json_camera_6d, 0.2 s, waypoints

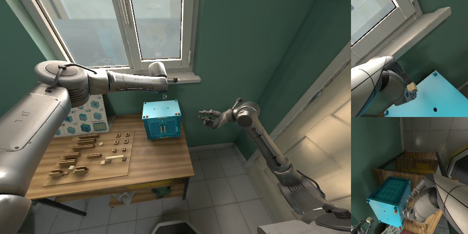R 146 -10 663, -89 -28 36, 3 75 66, 7, tips 16 33 134, 17 68 136, 7 47 80, -11 43 71. L -72 -139 780, 0 73 69, 4 69 -73, 7, tips 16 -35 134, 16 -67 135, 7 -48 68, -11 -47 60. Base. Head -7 42. Camera 696, 0 -74 -68
{"right": {"position": [0.146, -0.010, 0.663], "rotation": [0.460, -0.600, 0.654, 0.032, 0.748, 0.663], "gripper": 0.007, "thumb": [0.016, 0.033, 0.134], "index": [0.017, 0.068, 0.136], "middle": [0.007, 0.047, 0.080], "ring": [-0.011, 0.043, 0.071]}, "left": {"position": [-0.072, -0.139, 0.780], "rotation": [0.999, -0.028, 0.026, 0.038, 0.685, -0.727], "gripper": 0.007, "thumb": [0.016, -0.035, 0.134], "index": [0.016, -0.067, 0.135], "middle": [0.007, -0.048, 0.068], "ring": [-0.011, -0.047, 0.060]}, "base": [0.000, 0.000, 0.000], "head": [-0.118, 0.738]}

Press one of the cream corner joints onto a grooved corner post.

{"right": {"position": [0.145, -0.010, 0.663], "rotation": [0.446, -0.607, 0.658, 0.030, 0.745, 0.667], "gripper": 0.008, "thumb": [0.016, 0.034, 0.134], "index": [0.017, 0.068, 0.136], "middle": [0.007, 0.047, 0.080], "ring": [-0.011, 0.043, 0.071]}, "left": {"position": [-0.004, -0.145, 0.812], "rotation": [0.994, -0.075, 0.078, 0.108, 0.692, -0.714], "gripper": 0.000, "thumb": [0.018, -0.055, 0.127], "index": [0.019, -0.048, 0.128], "middle": [0.007, -0.048, 0.068], "ring": [-0.011, -0.046, 0.060]}, "base": [0.000, -0.001, 0.000], "head": [-0.118, 0.738]}
